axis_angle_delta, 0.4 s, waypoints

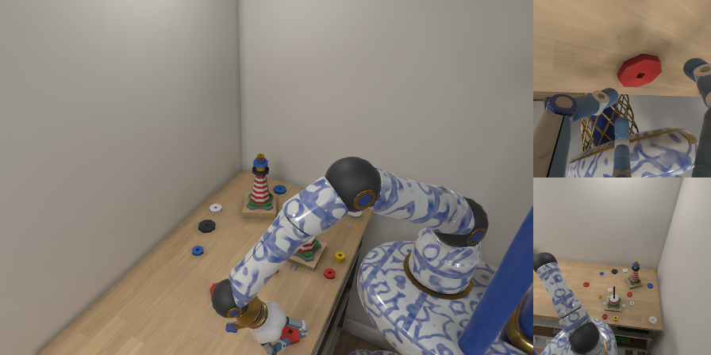R 276 316 47, -25 -49 -84, 19 -87 45, 67, tips 0 -14 145, 67 38 146, -29 17 147. Base. Camera 2 738 843, 53 -64 -56, -76 -65 2

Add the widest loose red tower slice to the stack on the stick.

gripper: 6.3; thumb: 0.0 0.6 0.1; index: -0.1 0.0 0.0; middle: 0.0 0.0 0.0
